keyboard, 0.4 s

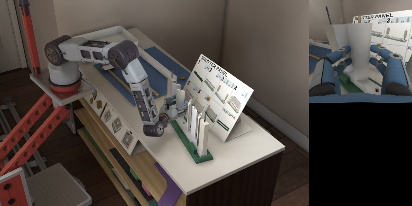R 123 1261 1756, 53 0 85, 85 1 -53, 45, tips 18 -30 146, 18 30 146, -18 31 146, -18 -30 146. Base. Camera 1404, 0 58 81, 100 0 0

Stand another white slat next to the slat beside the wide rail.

> f1 z4 thumb 0 -9 1 index 0 12 2 middle 0 12 2 ring 0 -13 3
